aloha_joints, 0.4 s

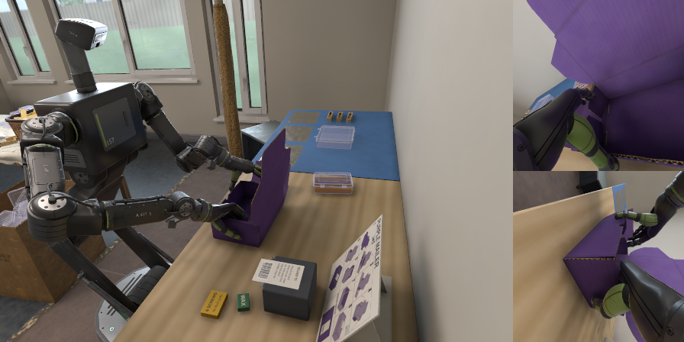R joints 67 44 -91 94 65 -23 -46, 561 -109 36, 64 0 -77, 0 100 0, 9, tips 12 34 123, 20 58 124, 5 58 124, -12 58 121, -27 60 109. L joints 28 4 -35 104 -19 -96 49, 530 97 75, 17 7 -98, -92 -35 -18, 96, tips 16 21 118, 21 -114 119, 5 -120 119, -12 -115 116, -28 -111 97. Torso joints 418. Base. Camera 904 -820 658, -31 83 -46, 95 31 -8
[0.486, 0.075, -0.609, 1.812, -0.338, -1.669, 0.861, 1.00, 0.016, 0.021, 0.118, 0.021, -0.114, 0.119, 0.005, -0.120, 0.119, -0.012, -0.115, 0.116, -0.028, -0.111, 0.097, 1.170, 0.765, -1.590, 1.641, 1.136, -0.393, -0.800, 0.10, 0.012, 0.034, 0.123, 0.020, 0.058, 0.124, 0.005, 0.058, 0.124, -0.012, 0.058, 0.121, -0.027, 0.060, 0.109, 0.418, 0.000, 0.000, 0.000]

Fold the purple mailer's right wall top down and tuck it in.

[0.482, 0.071, -0.599, 1.800, -0.317, -1.676, 0.857, 1.00, 0.017, 0.020, 0.118, 0.021, -0.114, 0.119, 0.004, -0.111, 0.122, -0.012, -0.116, 0.116, -0.028, -0.112, 0.097, 1.168, 0.768, -1.588, 1.646, 1.131, -0.392, -0.798, 0.00, 0.012, 0.038, 0.122, 0.020, 0.056, 0.123, 0.005, 0.058, 0.124, -0.012, 0.058, 0.121, -0.027, 0.060, 0.109, 0.418, 0.000, 0.000, 0.000]
